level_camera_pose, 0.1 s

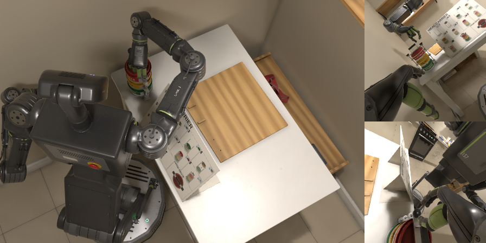R -109 1390 819, 0 100 -1, -11 -1 -99, 31, tips 14 24 124, 24 70 125, 7 70 126, -10 41 66, -22 39 60. L -462 1506 724, 35 93 13, -86 37 -35, 96, tips 15 12 123, 21 -106 124, 4 -106 125, -13 -107 122, -28 -104 102. Base. Camera 1650, 4 92 39, 100 -4 0
R473847455500600499489499401031t500500500i500500500m500500500r500500500l500500500 L385877431535593513414537465096t500500500i500500500m500500500r500500500l500500500 B500500500

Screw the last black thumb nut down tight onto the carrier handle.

R473848455500600499489499401030i500501500m501500500
